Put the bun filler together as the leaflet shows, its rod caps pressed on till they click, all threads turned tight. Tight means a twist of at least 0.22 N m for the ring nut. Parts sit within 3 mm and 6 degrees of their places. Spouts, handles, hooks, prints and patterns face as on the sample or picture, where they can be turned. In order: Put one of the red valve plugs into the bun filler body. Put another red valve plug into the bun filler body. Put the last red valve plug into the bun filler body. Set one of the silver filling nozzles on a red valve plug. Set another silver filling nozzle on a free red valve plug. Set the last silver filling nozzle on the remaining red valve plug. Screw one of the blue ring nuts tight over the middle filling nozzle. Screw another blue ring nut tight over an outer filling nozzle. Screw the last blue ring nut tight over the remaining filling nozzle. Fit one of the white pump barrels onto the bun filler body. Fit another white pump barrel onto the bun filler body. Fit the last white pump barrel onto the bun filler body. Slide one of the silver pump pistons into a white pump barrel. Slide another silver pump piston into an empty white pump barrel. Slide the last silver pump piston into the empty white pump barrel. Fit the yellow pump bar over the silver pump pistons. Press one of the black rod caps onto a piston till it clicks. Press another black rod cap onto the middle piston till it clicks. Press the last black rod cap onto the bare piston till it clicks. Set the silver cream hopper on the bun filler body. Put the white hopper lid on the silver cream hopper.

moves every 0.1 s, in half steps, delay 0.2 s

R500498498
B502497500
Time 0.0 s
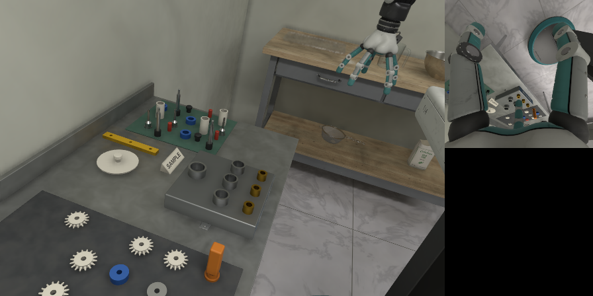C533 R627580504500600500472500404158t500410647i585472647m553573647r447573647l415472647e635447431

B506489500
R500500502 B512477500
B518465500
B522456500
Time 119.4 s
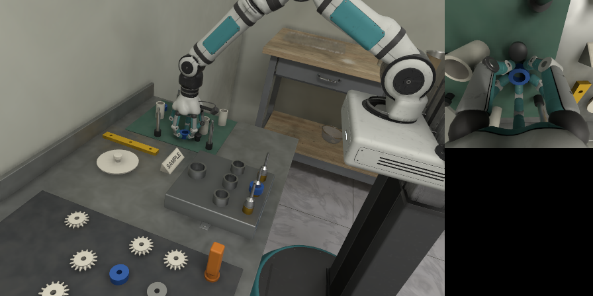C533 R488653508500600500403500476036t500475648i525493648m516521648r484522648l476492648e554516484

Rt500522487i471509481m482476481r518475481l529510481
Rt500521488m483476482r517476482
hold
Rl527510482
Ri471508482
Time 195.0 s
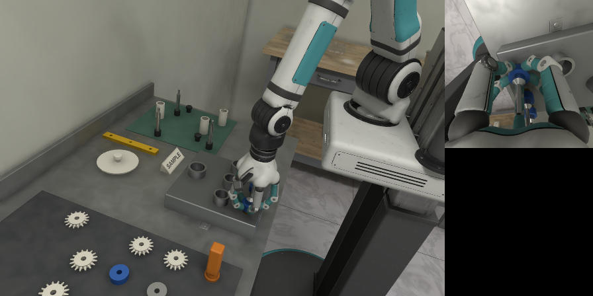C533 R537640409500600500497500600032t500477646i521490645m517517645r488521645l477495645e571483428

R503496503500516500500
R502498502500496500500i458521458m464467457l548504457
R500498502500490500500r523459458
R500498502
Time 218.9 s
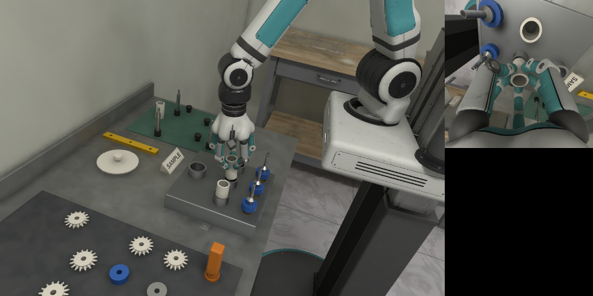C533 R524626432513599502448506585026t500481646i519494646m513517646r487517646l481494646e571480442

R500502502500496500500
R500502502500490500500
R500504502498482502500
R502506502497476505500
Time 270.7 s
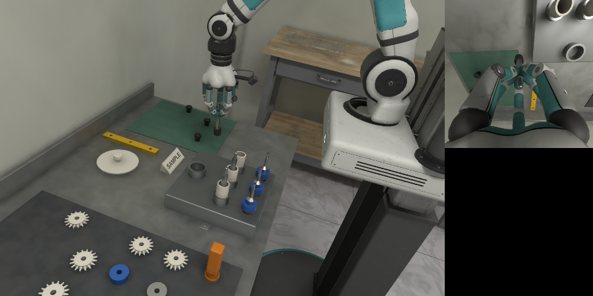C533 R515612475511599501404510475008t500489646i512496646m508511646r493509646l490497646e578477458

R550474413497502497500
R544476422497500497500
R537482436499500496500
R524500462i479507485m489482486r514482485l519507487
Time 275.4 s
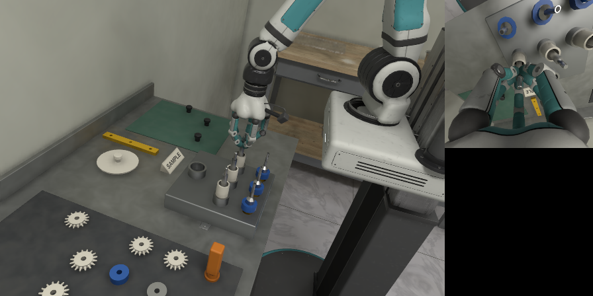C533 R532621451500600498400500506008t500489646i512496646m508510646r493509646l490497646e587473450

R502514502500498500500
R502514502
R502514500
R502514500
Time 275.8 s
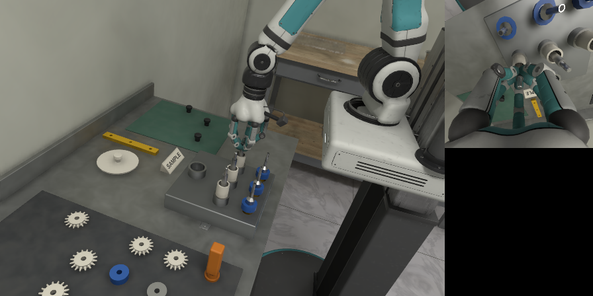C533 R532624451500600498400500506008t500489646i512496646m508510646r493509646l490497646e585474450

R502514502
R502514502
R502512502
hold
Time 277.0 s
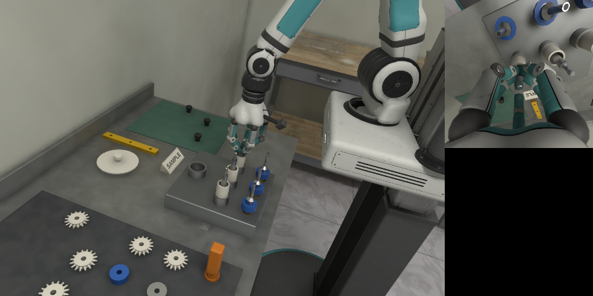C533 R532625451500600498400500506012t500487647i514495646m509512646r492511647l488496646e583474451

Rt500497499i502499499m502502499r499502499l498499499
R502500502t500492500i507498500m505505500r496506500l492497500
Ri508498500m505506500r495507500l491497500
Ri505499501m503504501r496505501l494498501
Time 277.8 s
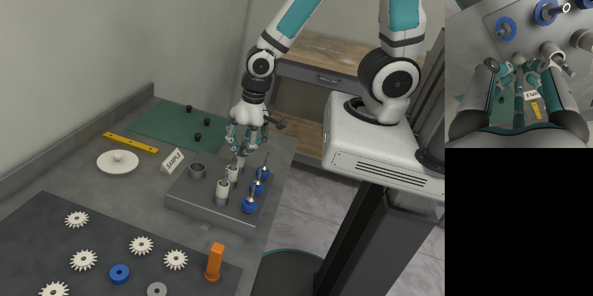C533 R532624451500600498400500505027t500479646i521494647m513518647r487517647l480493646e584474450

R502462502504500501500
R502478502
R500492502
hold
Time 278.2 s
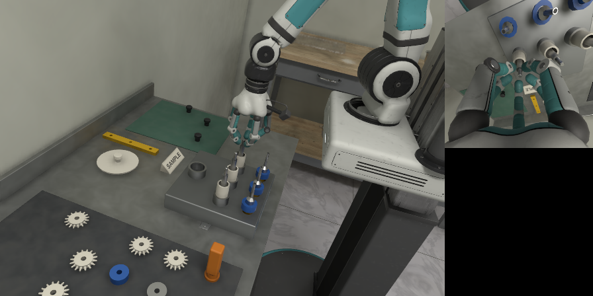C533 R532617451499600500400499505027t500479646i520494647m513517647r487517647l480493646e592472450

hold
Rl499500501
Rt500490503i513495505m506508503r495508503l487496505
Rt500468507i543486506m519526507r482526507l465489507
Rt500449504i575475493m532544503r468544503l432478497
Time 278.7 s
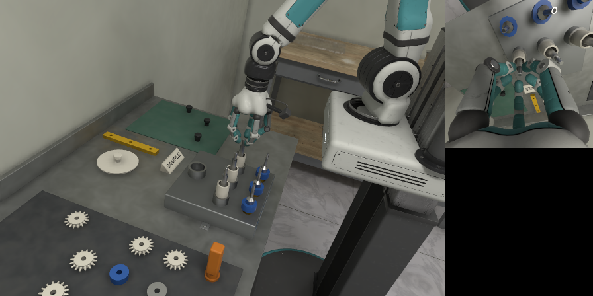C533 R532617451500600500400500505030t500477647i522493648m513518647r486518647l477493648e592472450

Rt500443497i574476481m534546497r466546497l421474479
Rt500461493i549484480m524533493r476533493
Rl473491483
Ri512496491l490497492
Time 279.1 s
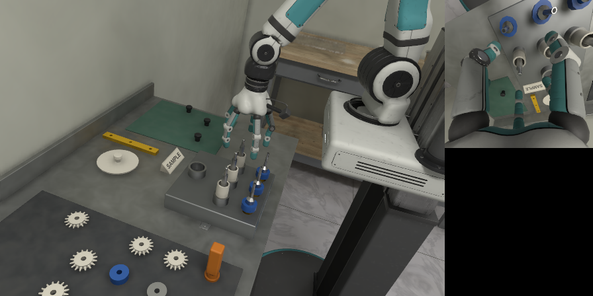C533 R532617451500600500400500505139t500421651i595469643m545562651r455562651l406469643e592472450

Ri507498494
hold
Rl496499496
R502496502t500505500m499498500r501499500l497499497
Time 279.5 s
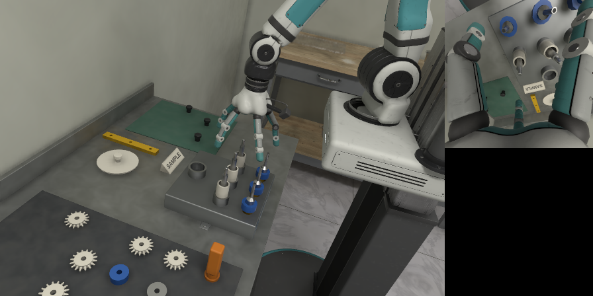C533 R532617451500600500400500505158t500410646i612464630m553572646r447572647l390464632e592472450

R502480502500498500500t500508500m496496500r503496500
R498464502500496500500t500511500m495493500r505493500
R484458510500492500500t500511500m494492500r506492500
R469464515500488500500t500508500m494492500r506492500
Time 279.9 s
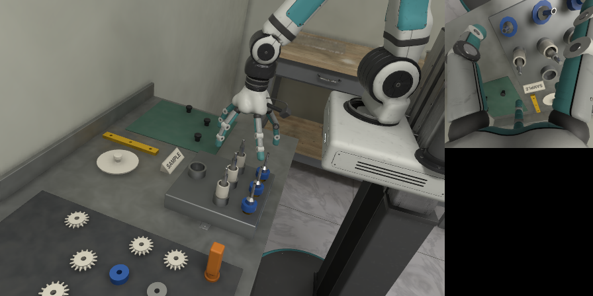C533 R532614451500600500400500504154t500416646i612464630m550569647r450570647l390464632e596471450

R455486520500486500500t500506500m494492500r506492500
R448506522500484500500t500504500m494491500r506491500
R446516524500482500500t500505500m493491500r506491500
R448520524500480500500t500506500m493491500r506491500
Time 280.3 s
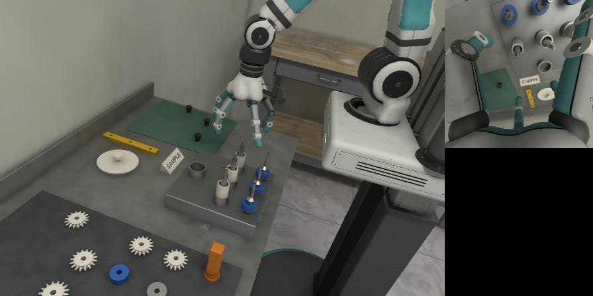C533 R523609455500600500400500494127t500428647i612464630m542558647r458558647l389464631e592472451

R450520523500478500500t500507500m493491500r507491500
R450520523500478502500t500508500m493490500r507491500
R449520522500478502500t500508500m493490500r507491500
R449520522500476502500t500508500m493490500r507491500
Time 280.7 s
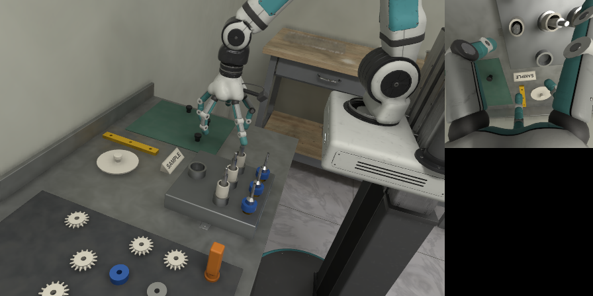C533 R512613459500600500402500480107t500434647i612464630m535548647r465548647l389464631e579476453

R450518523500474502500t500508500m493491500r507491500
R450518523500474500500t500508500m493491500r507490500
R449520522500476500500t500509500m493490500r507490500
R449520522500474502500t500510500m493490500r507490500
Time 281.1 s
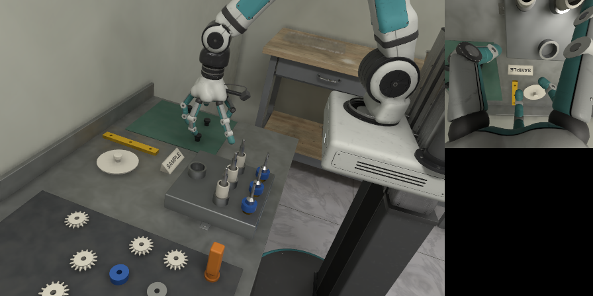C533 R501618464500600500407500462082t500445647i612464630m527537647r473538647l389464631e568481455

R450518523500474502500t500511500m497495500r503495500
R450518523500474502500t500511500m497496500r503495500
R449520522500474500500t500511500m498497500r502497500
R449520522500474500500t500508500m499499500r501499500
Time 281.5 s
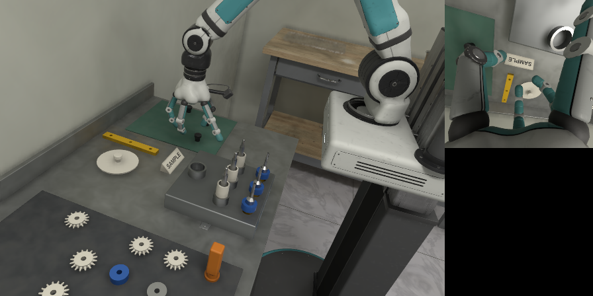C533 R488623469500600500418500443057t500459647i612464630m520527647r480528647l389464631e559488458

R449520522500474502500t500504498m497495498r504495498l499499499
R449518522500474502500t500501500m500499500r501499500l498499498
R452518523500476502500t500503500
R450520523500476502500t500505499i499500500m498497499r502497499l499500499
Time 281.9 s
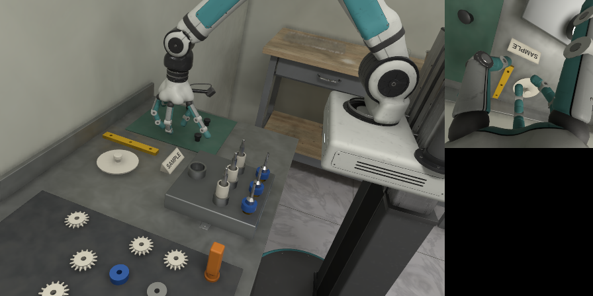C533 R478627473500600500429500429047t500466646i612464630m518524646r482525646l389464631e550495460

R450520523500476500500t500500501i501500499m500501500r500501500l499500499
R449520522500478500500t500500501m499500500r500500499
R449518522500478502500i504499496m501502501r499502501l498499498
R449518522500480502500t500501500i503499497r499501500
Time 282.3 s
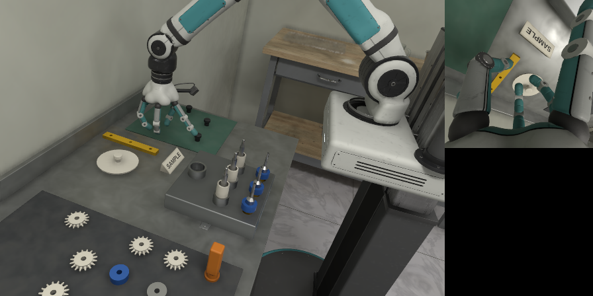C533 R466632477501600500443500418044t500469646i610464632m517523646r483524646l389464631e542505463

R449520522500480502500m501501500
R449520522500482502500i503499497l499500499
R450518523500484500500
R452518523500486500500
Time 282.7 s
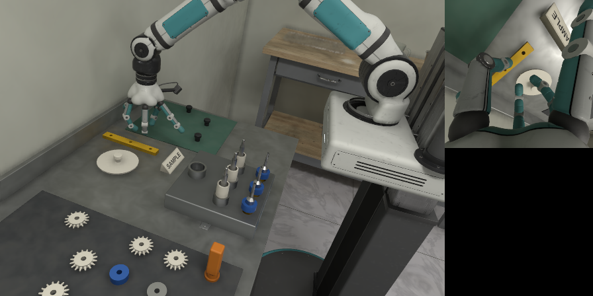C533 R455637482500600500457500410046t500469647i611464631m518525647r482525646l387463629e535515465

R465522516500490502500
R478522511500494502500l498499498
R491512506
hold
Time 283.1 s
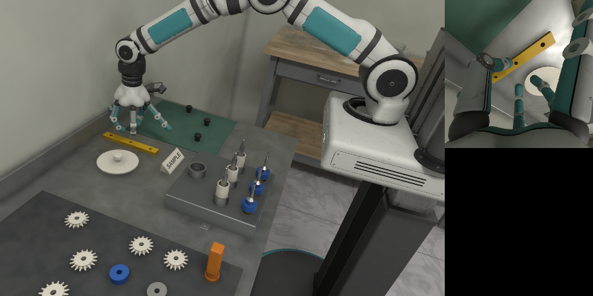C533 R446641486500600500465500406046t500469647i612464630m518525647r482525646l389464631e530526467

Rl499500499
hold
hold
hold
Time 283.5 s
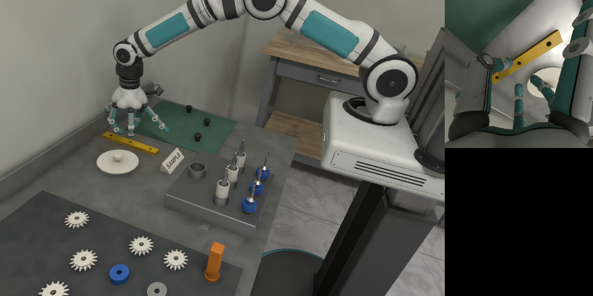C533 R445642486500600500465500406046t500469647i612464630m518525647r482525646l388464630e530527467

R502516502
R502534502
R502546500l498499498
R502546500
R504536501
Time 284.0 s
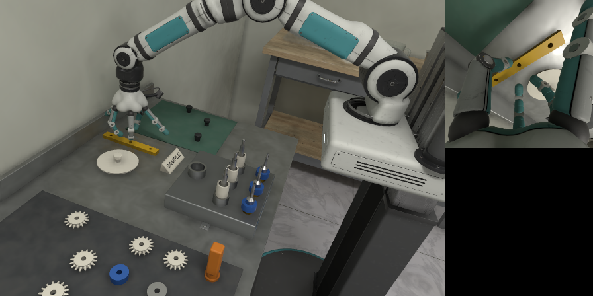C533 R444649486500600500465500406046t500469647i612464630m518525647r482525646l389464631e529531468

R502524502
R502512502
hold
hold
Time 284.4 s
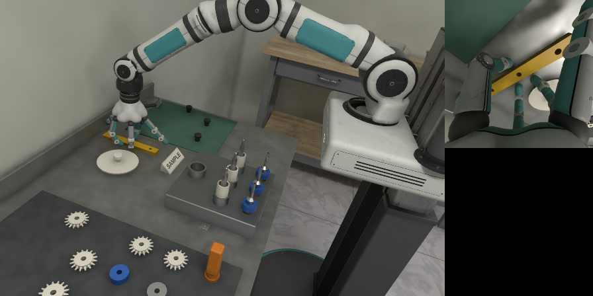C533 R445655486500600500465500406046t500469647i612464630m518525646r482525646l387463629e527535468

Rt500502500i501499499m499499500r501499500
Rt500505500m497496500r502497500
Rt500505500
Rt500505500m497496500r502497500
Rt500505500m497496500r502496500
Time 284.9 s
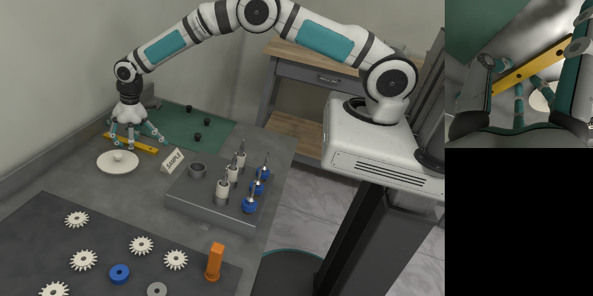C533 R445655486500600500465500406041t500472647i612463630m517523646r483524646l387463629e527535468

Rt500505500m497496500r502497500
Rt500505500m497496500r503496500
Rt500505500m497496500r503497500
Rt500500499m500500499r503496500
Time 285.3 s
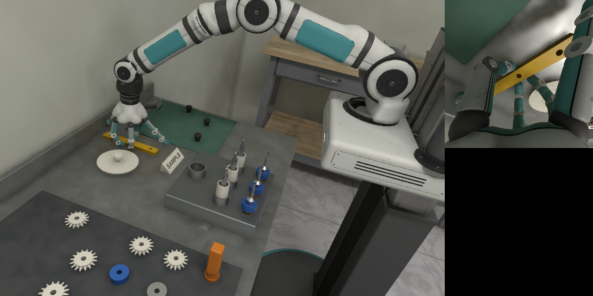C533 R445655486500600500465500406031t500478647i613463629m514519647r485520646l387463629e527535468

Rt500502499m499498499r500499500
Rt500510495i499501501m495493496r504494496l502501502
Rt500518491i496502504m491487493r507489493l505502504
Rt500522487i493502506m489484490r510485490l507502506
Ri494502505m490484490l506502505
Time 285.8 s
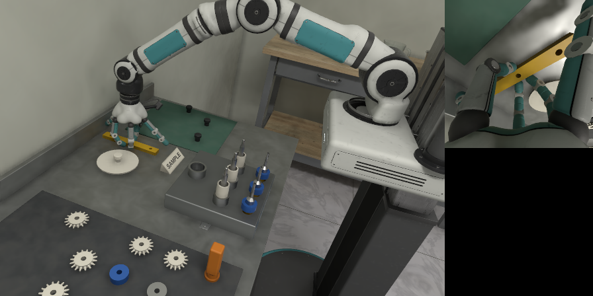C533 R445655486500600500465500406025t500480646i611464631m512517646r488518646l389464631e527535468

Ri494502505l506502505
Ri494502505l506502505
Ri494502505m492483490l506502504
Rr508485491l506502504
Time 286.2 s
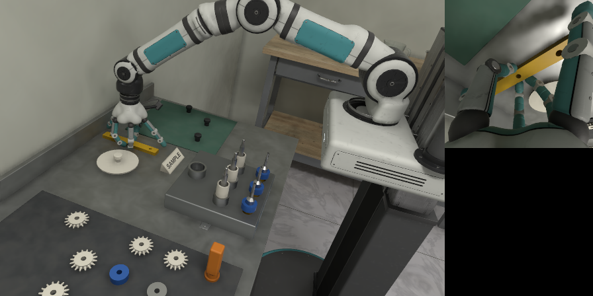C533 R445655486500600500465500406024t500481646i603466638m511517646r488517646l397467638e527535468

hold
Rl505502503
R504496499
Rl504501502
R502496502m492483490l504501502
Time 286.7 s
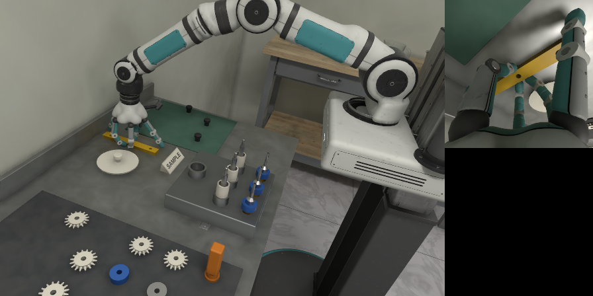C533 R445655486500600500465500406024t500481646i600468640m511517646r488517646l404469642e527535468

hold
Rr507485491l504501502
R502488502
R502468500
R513448493498504500500
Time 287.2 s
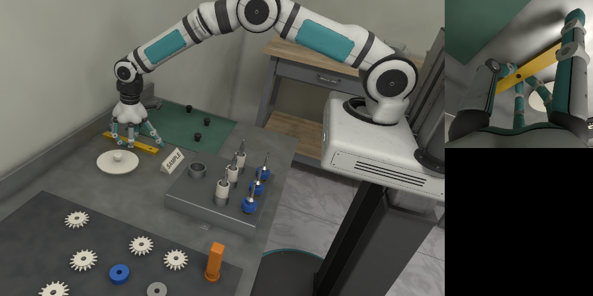C533 R445654486500600500465500406024t500481646i600468640m511517646r489517645l409470645e528534468

R531432483498514500500
R551432470500524500500m493482490l501501500
R568444458500532500500
R573458453500536500500
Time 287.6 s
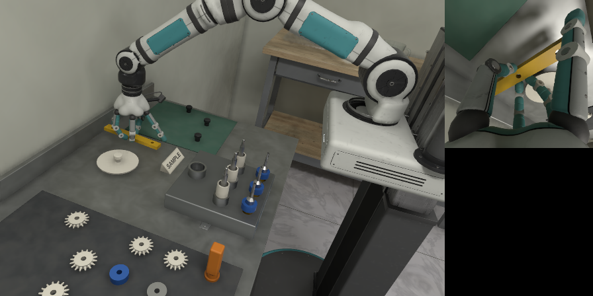C533 R449643483499600500459500409024t500481646i600468640m511517646r488517645l410470645e533520466

R570462456500536498500
R565466461500536498500r506484492
R563468461500536498500
R561468462500536500500
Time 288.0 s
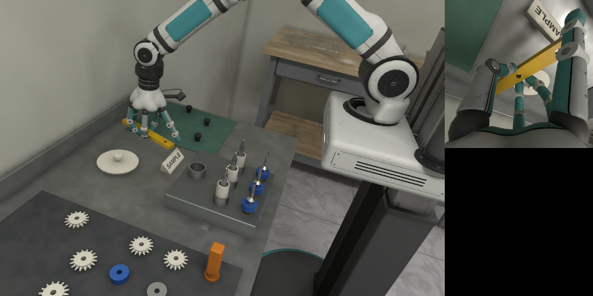C533 R464635474500600500437500423024t500481646i600468640m512517646r489517645l411471645e542504460

R558468465500536500500
R558468465498534498500
R556470467498534498500
R556470467500536500500
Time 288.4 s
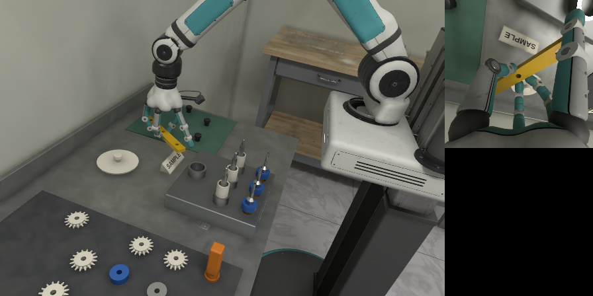C533 R476628465499600501418500443024t500481646i600468640m512517646r488517646l411471645e551494456

R556470465500536500500
R556470465500536498500m494482490r505484491
R556472467500536498500
R556470467500536500500
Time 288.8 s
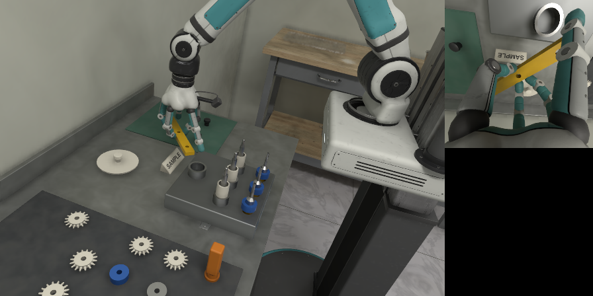C533 R488622457499600500406500466024t500481646i600468640m512517646r488517646l411471645e561486452

R558468465498536500500
R561468462498536498500
R563468461500536498500
R567466460500536500500
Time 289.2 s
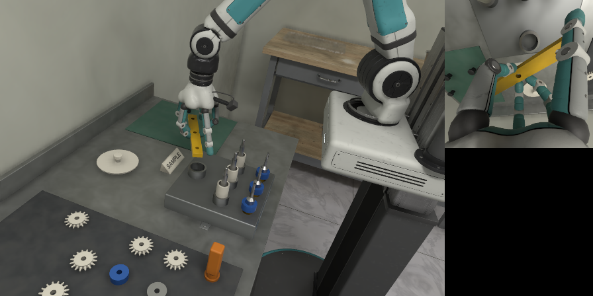C533 R500616450499600500400499493024t500481646i600468640m512517646r488517645l411471645e572479449

R570462458500536500500
R574460455498534498500
R573460453498530498500
R561474462500522498500
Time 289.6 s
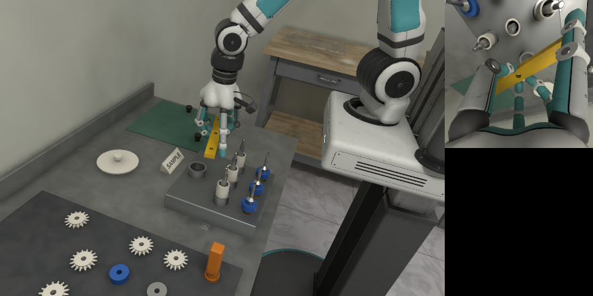C533 R516608439500600500403500523024t500481646i600468640m512517646r488517645l411471645e588473447

R538494477500514500500
R519506492m495481490r504484491
R506504499
R502500502500500498500
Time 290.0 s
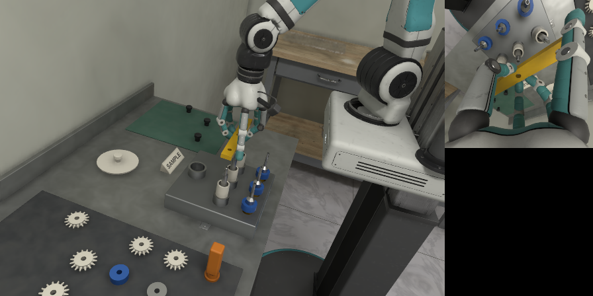C533 R525605433499600500406499534024t500481646i600468640m512516646r488517645l411471645e597471447

hold
hold
hold
hold
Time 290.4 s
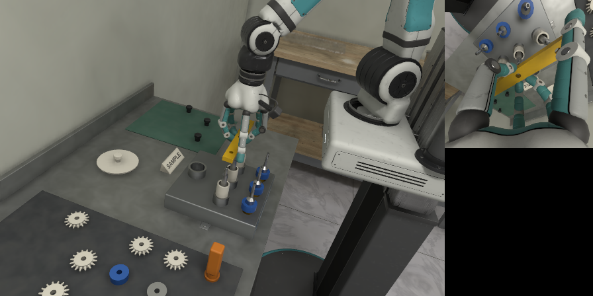C533 R525606433500600500406500534024t500480646i600468640m512516646r489516645l411471645e596471447

R500500502
hold
hold
Rr503484492
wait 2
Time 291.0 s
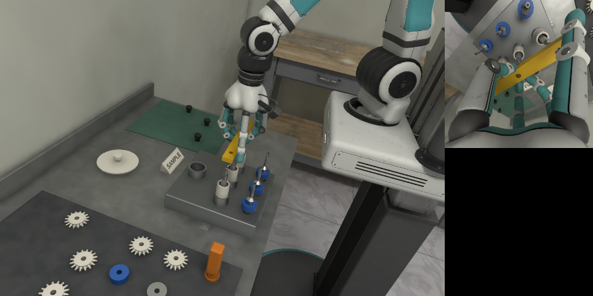C533 R525606433500600500406500534024t500480646i600468640m512516646r488516645l411471645e596471447

R502502502
R502508502498500498500
R500510502498502498500
R500510502
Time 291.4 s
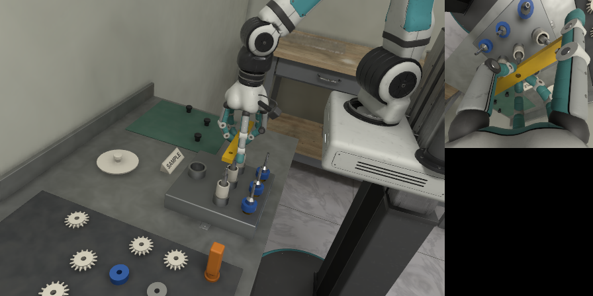C533 R525607433501600499406501534024t500480646i600468640m512516646r488516645l411471645e595471446

R500510502
R502510502498500498500
R502508502498502498500
R500508502t501522487m495482491r502484493
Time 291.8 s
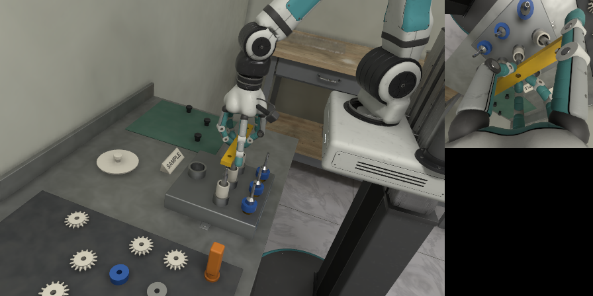C533 R525609433502600499406502535024t500480646i600468640m512516646r488516645l411471645e592472446

R500510502500502498500
R502510502
R502510502498500498500
R502510502498500498500
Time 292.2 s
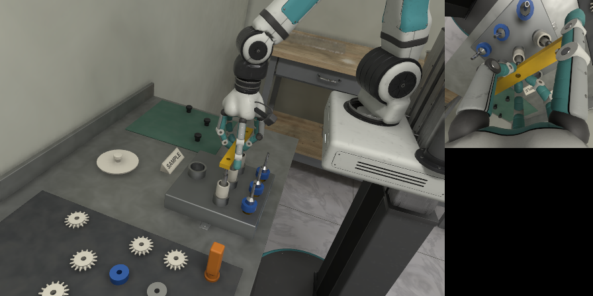C533 R525612433503600498407503536024t500480646i600468640m512516646r488516645l411471645e589473446

R500508502
R500508502
R502510502
R502510502
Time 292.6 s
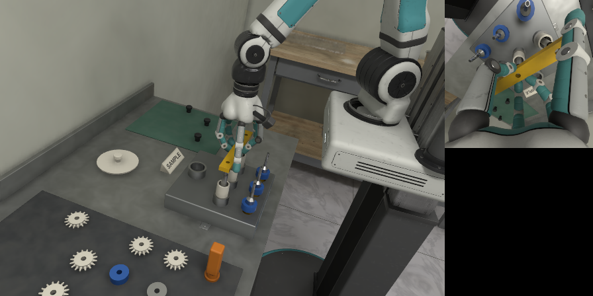C533 R525615433504600497407504536024t500480647i600468640m512516646r488516645l411471645e587473446

R502508502
R502508502
R502510502
R502512502
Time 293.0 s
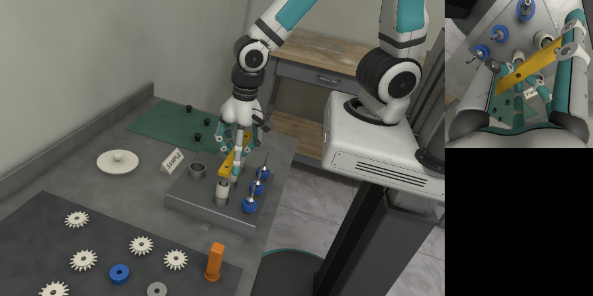C533 R525617433504600497407504536024t500480647i600468640m512516646r488516645l411471645e585474445

R502512502
R502498502t501522486m496482490r501486494
hold
hold
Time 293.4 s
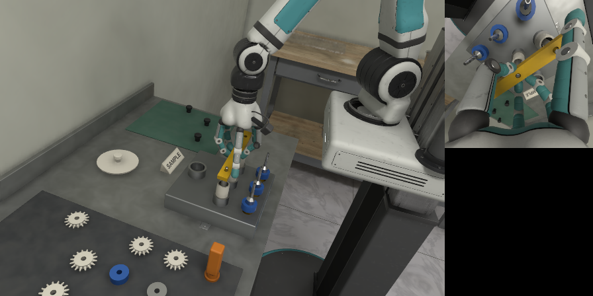C533 R525617433504600497407504536024t500480647i600468640m512516646r488516645l411471645e584474445

hold
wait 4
R500498500500498500500
R500500500498496500500
R502502502494498501500
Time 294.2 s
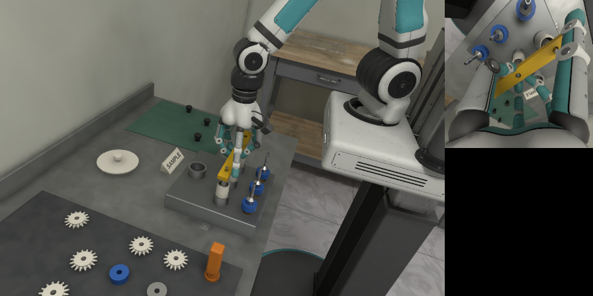C533 R525617433504600497407504536024t500480646i600468640m512516646r488516645l411471645e584474445

R503504503492500502500
R503506503491500504500
R503508503489500505500t501523486m497482490r500487495
R502498502500500500500
